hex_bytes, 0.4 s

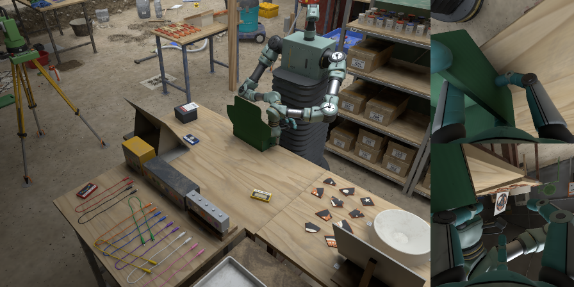R 373 1136 1658, 22 31 -93, 78 -63 -3, 89, tips 0 -46 146, 48 28 146, -48 28 146. L 283 1229 1604, -2 100 0, 66 1 -75, 38, tips 0 -5 130, 27 -26 147, -28 -26 146. Base. Camera 2030, -2 60 80, 100 4 0

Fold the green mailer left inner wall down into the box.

6BF9AF78C80080080028A8007F07FE8008008008008008007DE811778804807800D52800800800800800800800800800800800800
